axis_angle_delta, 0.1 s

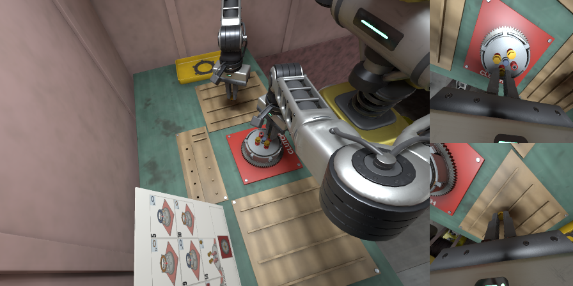R 351 -196 92, 0 -1 -100, 80 -61 0, 11. L 289 3 92, 0 0 -100, 25 -97 0, 11. Base. Camera 505 312 599, -7 -54 -84, -96 26 -9

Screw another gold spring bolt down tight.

right position: 0.0 0.0 0.0; gripper: 0.0
left position: 0.1 0.0 0.0; rotation: 0.00 -0.01 -1.00 26.7; gripper: 0.0
base: 0.0 0.0 0.0
